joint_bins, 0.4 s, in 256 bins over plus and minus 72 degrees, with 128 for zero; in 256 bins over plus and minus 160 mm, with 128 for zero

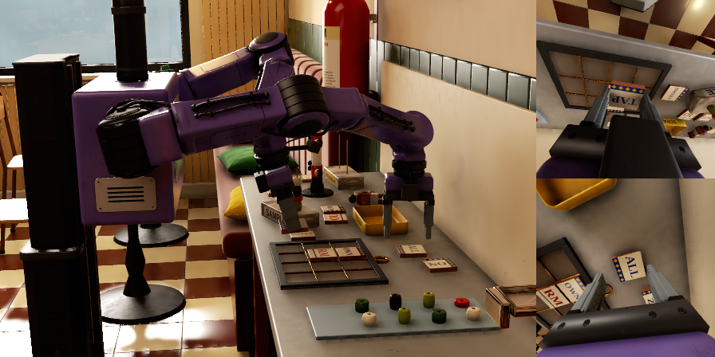R joints 103 -4 54 51 101 85 -61, 598 10 808, -1 0 -100, 99 -15 -1, 72. L joints 112 16 72 124 -65 -93 -44, 354 2 847, 26 8 -96, -4 100 7, 54. Torso joints 647. Base. Camera 230 -1532 1296, 5 97 -23, 100 -6 -2

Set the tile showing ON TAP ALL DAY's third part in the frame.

125 126 128 123 128 128 118 196 122 125 123 126 119 131 129 134 128 128 128 128
